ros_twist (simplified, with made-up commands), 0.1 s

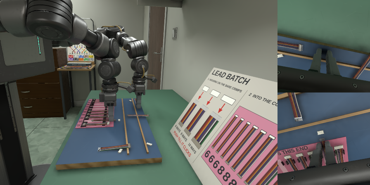R 526 -24 35, 0 0 -100, 31 -95 0, 9. L 613 153 34, 0 0 -100, 31 -95 0, 13. Camera 750 -638 339, -16 95 -28, 98 18 2

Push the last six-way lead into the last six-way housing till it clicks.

right_twist: {linear: {x: 0.020, y: 0.001, z: -0.001}, angular: {x: -0.11, y: 0.37, z: 0.00}}
right_gripper: {position: 0.000}
left_twist: {linear: {x: 0.000, y: 0.000, z: 0.000}, angular: {x: 0.00, y: 0.00, z: 0.00}}
left_gripper: {position: 0.013}
